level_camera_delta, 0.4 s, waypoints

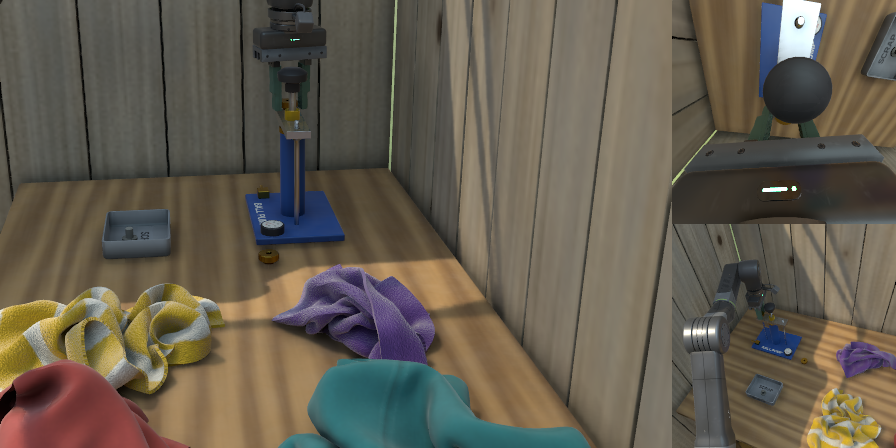R -70 385 1523, 0 100 0, -92 0 -39, 34. Base. Camera 575, 1 37 93, 100 -2 0

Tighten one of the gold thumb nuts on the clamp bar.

R500500500500435500490 B500500500
